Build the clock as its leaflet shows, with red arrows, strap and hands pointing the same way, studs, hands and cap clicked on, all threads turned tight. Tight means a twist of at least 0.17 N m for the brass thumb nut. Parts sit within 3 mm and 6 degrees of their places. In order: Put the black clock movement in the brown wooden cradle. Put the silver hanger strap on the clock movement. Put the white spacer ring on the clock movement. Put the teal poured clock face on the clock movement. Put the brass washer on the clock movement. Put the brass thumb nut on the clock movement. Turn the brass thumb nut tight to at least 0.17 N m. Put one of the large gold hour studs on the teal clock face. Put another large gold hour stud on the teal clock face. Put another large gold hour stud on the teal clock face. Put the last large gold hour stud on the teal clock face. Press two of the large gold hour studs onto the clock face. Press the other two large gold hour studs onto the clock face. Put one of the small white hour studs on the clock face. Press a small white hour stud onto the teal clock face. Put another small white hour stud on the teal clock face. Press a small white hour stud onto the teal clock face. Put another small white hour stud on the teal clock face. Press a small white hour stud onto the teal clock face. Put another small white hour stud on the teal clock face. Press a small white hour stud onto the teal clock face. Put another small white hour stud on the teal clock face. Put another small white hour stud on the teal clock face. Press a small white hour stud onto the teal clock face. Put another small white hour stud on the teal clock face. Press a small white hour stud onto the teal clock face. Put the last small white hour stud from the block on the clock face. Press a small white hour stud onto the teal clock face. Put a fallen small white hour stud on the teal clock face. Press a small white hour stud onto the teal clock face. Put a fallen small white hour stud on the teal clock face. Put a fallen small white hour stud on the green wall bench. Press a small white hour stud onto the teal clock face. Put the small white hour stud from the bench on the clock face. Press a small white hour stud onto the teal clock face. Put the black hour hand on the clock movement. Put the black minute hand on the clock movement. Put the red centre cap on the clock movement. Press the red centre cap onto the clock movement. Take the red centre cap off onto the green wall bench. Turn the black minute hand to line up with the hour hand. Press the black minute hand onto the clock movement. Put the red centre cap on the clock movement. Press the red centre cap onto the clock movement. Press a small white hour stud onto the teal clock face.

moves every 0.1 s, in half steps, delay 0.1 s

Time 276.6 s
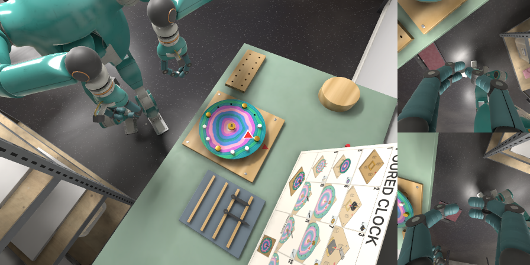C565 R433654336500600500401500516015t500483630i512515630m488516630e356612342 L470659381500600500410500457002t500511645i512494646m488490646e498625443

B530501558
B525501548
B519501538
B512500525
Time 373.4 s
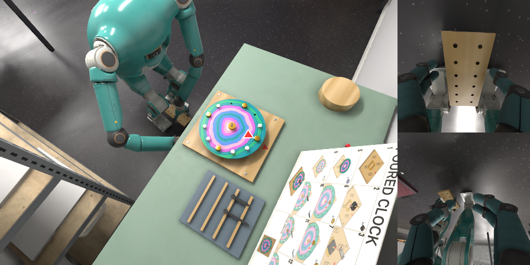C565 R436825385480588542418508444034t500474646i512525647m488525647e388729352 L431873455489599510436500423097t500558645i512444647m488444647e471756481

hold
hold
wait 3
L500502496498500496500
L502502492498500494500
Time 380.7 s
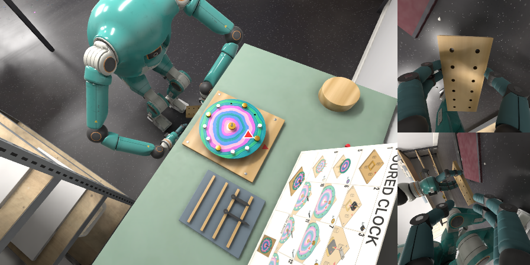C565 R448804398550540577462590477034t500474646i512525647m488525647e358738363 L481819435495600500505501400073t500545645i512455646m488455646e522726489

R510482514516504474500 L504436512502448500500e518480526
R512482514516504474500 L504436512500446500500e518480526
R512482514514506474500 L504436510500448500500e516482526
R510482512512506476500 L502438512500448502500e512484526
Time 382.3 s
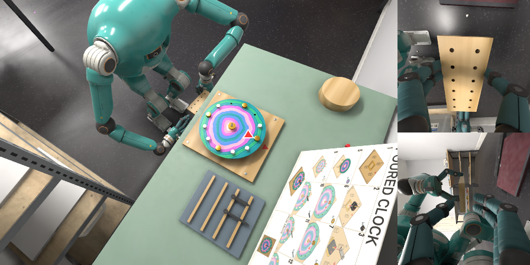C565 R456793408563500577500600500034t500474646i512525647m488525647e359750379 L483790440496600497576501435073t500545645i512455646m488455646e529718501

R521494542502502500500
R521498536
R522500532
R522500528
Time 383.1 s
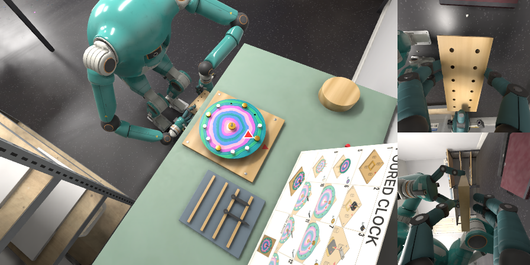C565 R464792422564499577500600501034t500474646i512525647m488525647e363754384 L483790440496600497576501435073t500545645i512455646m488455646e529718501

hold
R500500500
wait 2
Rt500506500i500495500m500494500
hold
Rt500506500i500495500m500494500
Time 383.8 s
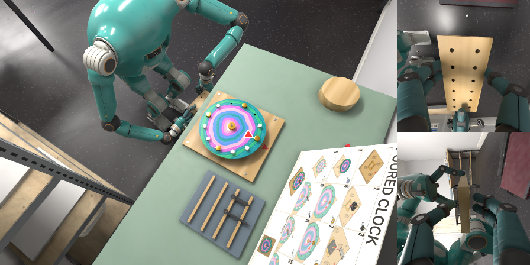C565 R464792422564499577500600501029t500477646i512523647m488523647e363754384 L483790440496600497576501435073t500545645i512455646m488455646e529718501

Rt500506500i500494500m500494500
Rt500506500i500495500m500494500
Rt500506500i500494500m500494500
Rt500506500i500494500m500494500
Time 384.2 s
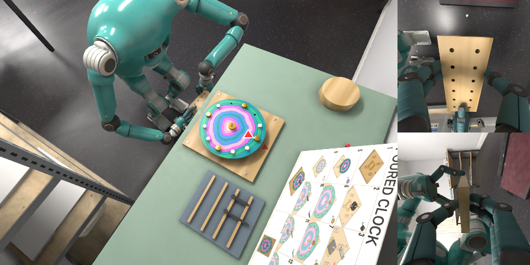C565 R464792422564499577500600501015t500484646i512517647m488516647e363754384 L483790440496600497576501435073t500545645i512455646m488455646e529718501

Rt500506500i500494500m500494500
Rt500502499i500499499m500497499
Rt500515493i500489495m500487494
Rt500528483i500479489m500477488
Rt500536475i500471485m500470483
hold
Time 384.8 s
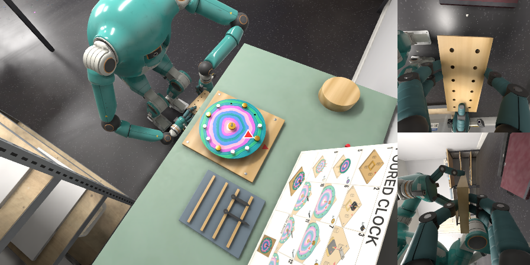C565 R465792422564499577500600501008t500488645i512513646m488513647e363754384 L483790440495600497576501435073t500545645i512455646m488455646e529718501

hold
Rt500534477 Lt500478497i500518498m500518498
Lt500501500i500500501m500500501
Lt500501500i500499500m500499500
Lt500502500i500497500m500497500
Lt500503500i500497500m500497500
Lt500507500i500493500m500493500
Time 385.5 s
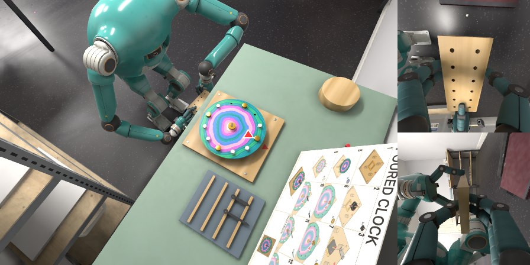C565 R465793422564500577500600501007t500488645i512513646m488513647e363754384 L483790440495600497576501435079t500548645i512453647m488453647e529718501

Lt500510500i500491500m500491500
Lt500507500i500493500
Lm500496500
hold
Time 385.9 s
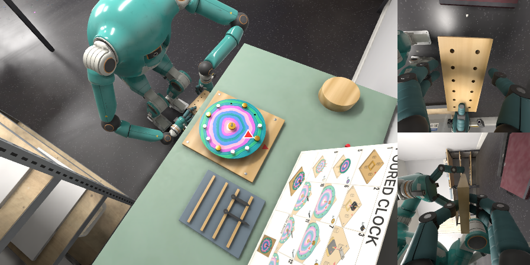C565 R464793422564500577500600501007t500488645i512513646m488512647e363754384 L483790440495600497576501435095t500557645i512444647m488445647e529718501

hold
hold
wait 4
L500490500
L500472500
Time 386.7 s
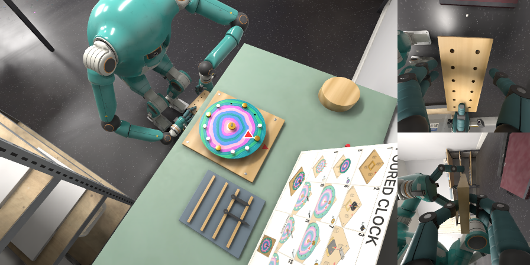C565 R464793422564500577500600501007t500488645i512513646m488512647e363754384 L483790440495600497576502435097t500558645i512444647m488443647e529718501

L508460506500506502500
L522458518502516504500
L540470533502528508500
L559490547504542514500
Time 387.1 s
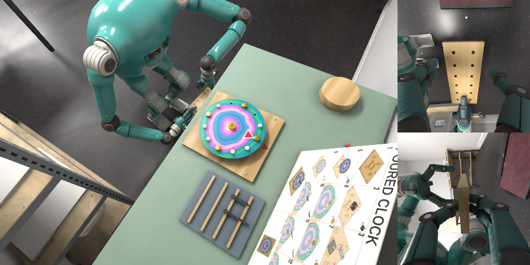C565 R464792422564499577500600501007t500488645i512513646m488512647e363754384 L486782443493600498571503429097t500558645i512444647m488443647e532713503

R500502500494498506500 L569506555504550518500
R500508502486496518500 L571514559502554520500
R498514502478494526500e501468442 L563528553498556520500
R498518504474492532500e511460428 L551548543496558522500
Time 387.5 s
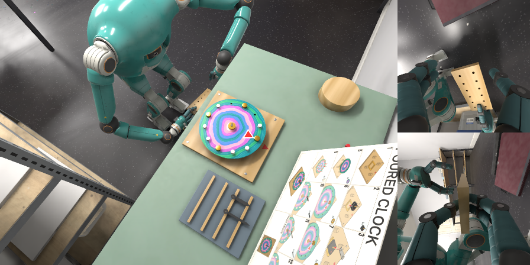C565 R464794423562511578491599493007t500488645i512513646m488512647e363752381 L500783455480598505539512409097t500558645i512444647m488443647e535703517

R500518504473490534500e525454426 L530566528496556522500
R500518506473490534500m500470483 L510580512494550520500
R500518506473490536500 L498590502494546518500
R498518506473490536500 L492594498494542518500e483556458
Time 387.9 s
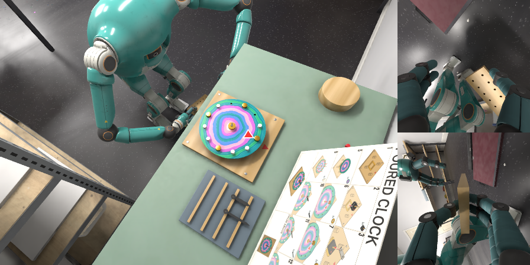C565 R464799424549542576467590471007t500488645i512513646m488512647e368743365 L505798460468594512499512401097t500558645i512444647m488443647e534706519

R500518506473490536500 L490590494492540518500
R500518506475490536500 L490586494490538518500
R500520506475490538500 L490576496490532516500
R498522510475490538500 L494556496494524512500
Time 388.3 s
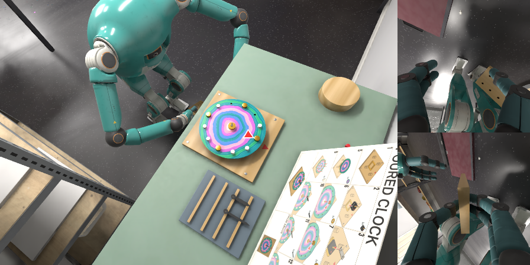C565 R463805424528568567449570451007t500488645i512513646m488512647e384732354 L503818459458589517470504405097t500558645i512444647m488443647e529719510

R496526512475490538500 L498532498496514506500
R492532516477490540500 L498514500
R484536524481490542500
R475542534487490542500
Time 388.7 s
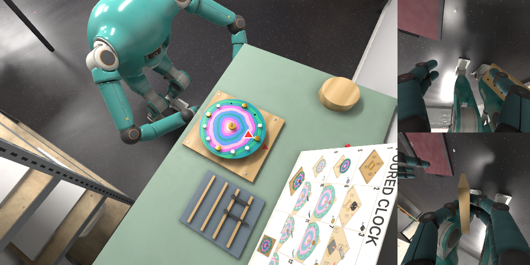C565 R461811427501584554436542435007t500488645i512513646m488512647e402730356 L502824459456588519461500408097t500558645i512444647m488443647e526725506

R469548542491490542500
R467550544495492538500
R465550547499494536500
R461552547499494536500
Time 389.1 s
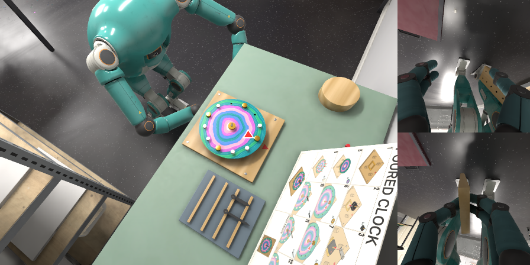C565 R453822435472583548432518429007t500488645i512513646m488512647e415735367 L502824459456588519461500408097t500558645i512444647m488443647e526725506

R463548545499494534500
R463540541500494528500
R465532537502496520500
R466528530504498514500
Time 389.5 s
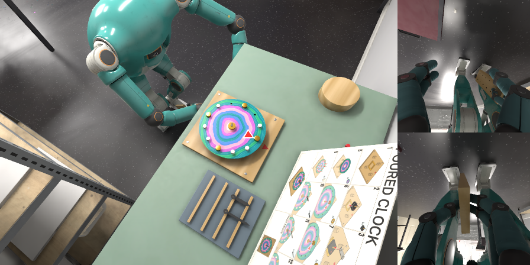C565 R445831444452574546433502426007t500488645i512513646m488512647e422743383 L502824459456588519461500408097t500558645i512444647m488443647e526725506

R468524526506500510500
R468520524506500508500
R470518526506500508500
R470518524506500508500
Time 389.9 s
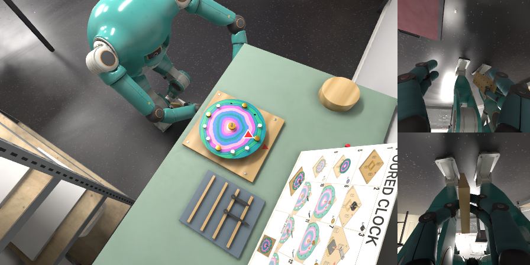C565 R438836451446569549433500426007t500488645i512513646m488512647e421747390 L502824459456588519461500408097t500558645i512444647m488443647e526725506

R472516522508500506500
R476514518506500506500
R484510516504500504500
R492504508
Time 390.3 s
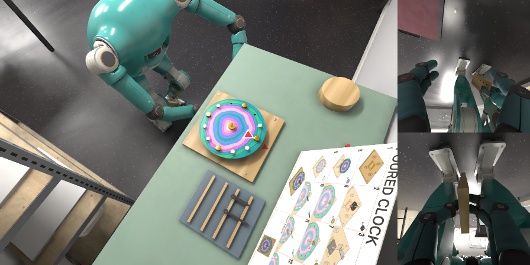C565 R432839455442563552433500426007t500488645i512513646m488512647e419750396 L502824459456588519461500408097t500558645i512444647m488443647e526725506

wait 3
Rt500533478m500469482
hold
hold
R492500506502500500500
R484502512504498500500
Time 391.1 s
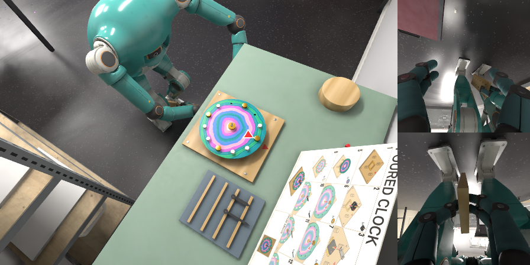C565 R431839456442563552433500425007t500488645i512513646m488512647e419751397 L502824459456588519461500408097t500558645i512444647m488443647e526725506

R480504516506496500500
R482502518506496498500
R480502518506498498500
R480504514504498500500
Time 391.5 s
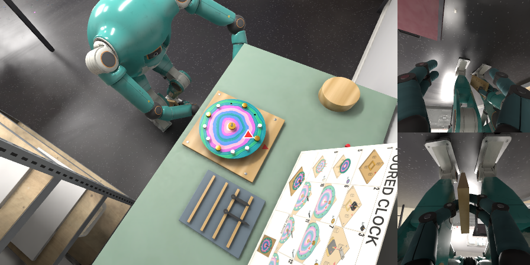C565 R428840459442562552435503424007t500488645i512513646m488512647e417752398 L502824459456588519461500408097t500558645i512444647m488443647e526725506

R482504512504498500500
R484502514
R486504512
R488504510
